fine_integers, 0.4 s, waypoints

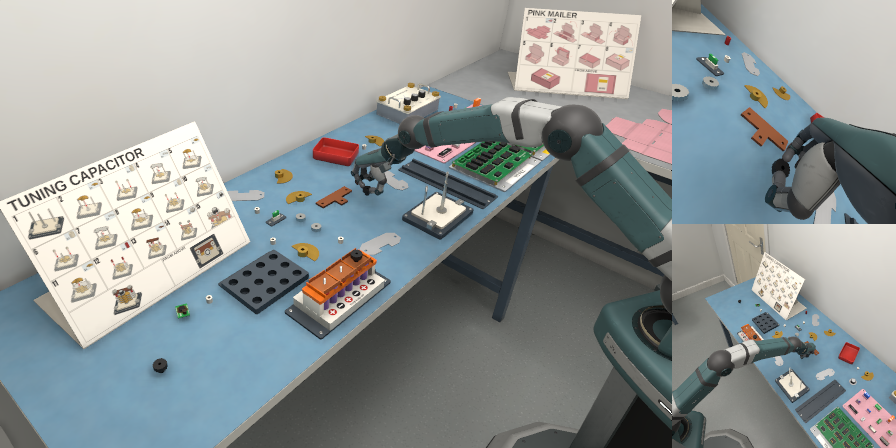R 404 -646 38, 0 1 -100, 45 -89 0, 9, tips 18 29 107, 18 63 109, 7 44 66. Base. Camera 858 413 797, -26 -75 -60, -95 31 3
40425,-64592,3777,-30532,-7199,-52,893,1792,2915,10696,1764,6262,10859,664,4354,6562,0,0,0

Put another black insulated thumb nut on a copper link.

41231,-63289,11037,-30469,-7531,-28,0,1787,3991,10139,2011,4970,10199,666,4455,6315,3,0,1
